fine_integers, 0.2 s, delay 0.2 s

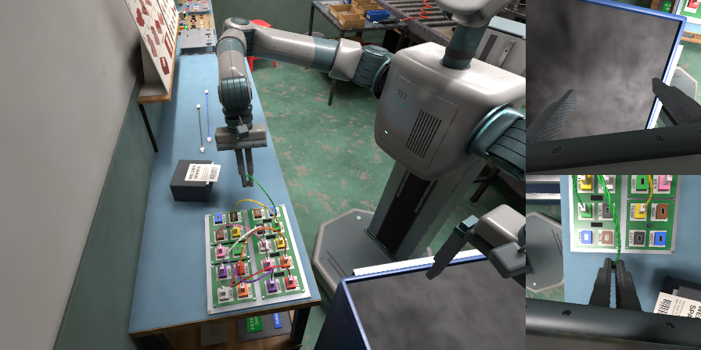R 569 -137 911, 2 20 -98, 90 -43 -7, 8. L 452 399 1063, 0 0 -100, 0 -100 0, 128. Base. Camera 805 403 1509, -33 -63 -70, -88 47 -1
56864,-13688,91064,-25243,-15729,-1817,788,45218,39927,106321,-31415,1,33,12800,0,0,0

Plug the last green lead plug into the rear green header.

65857,-9993,95215,-22454,-14695,-4916,0,45238,39944,106310,-31417,0,49,12800,-5,1,-2
